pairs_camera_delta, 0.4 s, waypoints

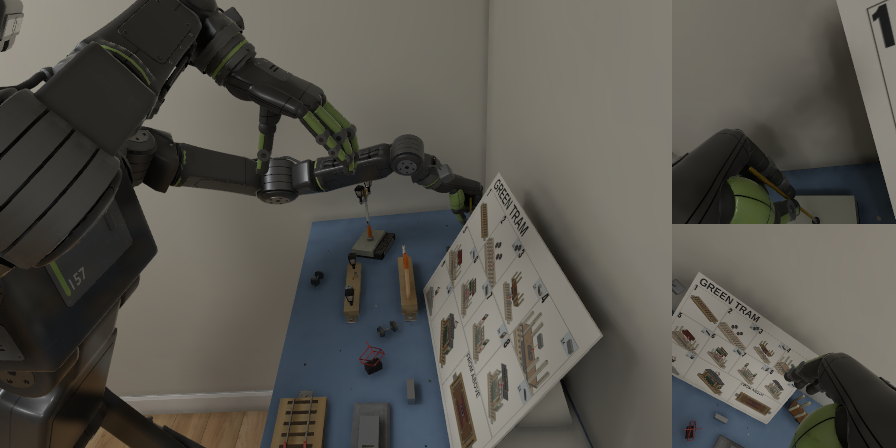R -39 -79 582, 14 86 49, 98 -5 -20, 96, tips 15 -12 123, 21 106 124, 4 106 125, -13 107 122, -28 104 102. L 295 -1 993, 27 88 39, -90 37 -23, 0, tips 15 -40 124, 16 -54 126, 6 -44 69, -10 -41 60, -22 -40 55. Base. Camera 635, -14 -86 -49

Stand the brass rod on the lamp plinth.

R: position x=+0 y=+0 z=+0 thumb thumb_x=+0 thumb_y=+0 thumb_z=+0 | L: position x=+1 y=+4 z=+2 thumb thumb_x=+1 thumb_y=-6 thumb_z=-2 index index_x=+1 index_y=+6 index_z=-2 middle middle_x=+0 middle_y=+0 middle_z=+0 ring ring_x=+0 ring_y=+0 ring_z=+1 little little_x=+1 little_y=+0 little_z=+1 | base forward=+0 left=+0 turn_left=+0.0
